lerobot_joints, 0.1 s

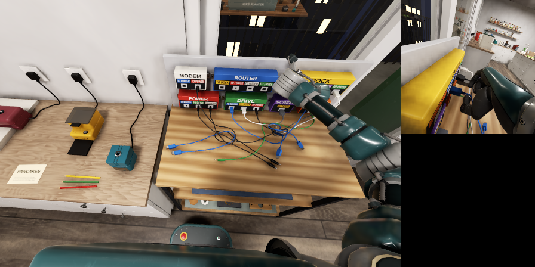R joints 54 48 -61 87 9 -105 125, 616 -416 185, 36 -33 -87, -11 -94 31, 11, tips 18 28 106, 17 65 108, 6 43 74, -10 40 66, -22 39 59. Torso joints 758. Base. Head 3 57. Camera 124 -1 665, 54 3 -84, 5 -100 0
{"j1.pos": 54.5, "j2.pos": 48.3, "j3.pos": -60.6, "j4.pos": 87.0, "j5.pos": 8.8, "j6.pos": -105.2, "j7.pos": 125.5, "grip.pos": 11, "thumb_x.pos": 17.6, "thumb_y.pos": 28.5, "thumb_z.pos": 106.2, "index_x.pos": 17.5, "index_y.pos": 65.5, "index_z.pos": 107.5, "middle_x.pos": 5.9, "middle_y.pos": 43.0, "middle_z.pos": 73.7, "ring_x.pos": -9.6, "ring_y.pos": 40.2, "ring_z.pos": 66.1, "little_x.pos": -21.6, "little_y.pos": 39.0, "little_z.pos": 59.3, "t1.pos": 757.6, "forward.pos": 0.0, "left.pos": 0.0, "turn_left.pos": 0.0, "pan.pos": 2.9, "tilt.pos": 57.3}

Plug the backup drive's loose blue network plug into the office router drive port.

{"j1.pos": 52.7, "j2.pos": 51.9, "j3.pos": -59.3, "j4.pos": 95.7, "j5.pos": 10.0, "j6.pos": -108.7, "j7.pos": 125.6, "grip.pos": 11, "thumb_x.pos": 17.5, "thumb_y.pos": 28.4, "thumb_z.pos": 106.2, "index_x.pos": 17.4, "index_y.pos": 65.4, "index_z.pos": 107.4, "middle_x.pos": 5.8, "middle_y.pos": 43.2, "middle_z.pos": 73.7, "ring_x.pos": -9.8, "ring_y.pos": 40.3, "ring_z.pos": 65.4, "little_x.pos": -20.9, "little_y.pos": 39.0, "little_z.pos": 58.6, "t1.pos": 757.6, "forward.pos": 0.0, "left.pos": 0.0, "turn_left.pos": 0.0, "pan.pos": 2.8, "tilt.pos": 57.3}
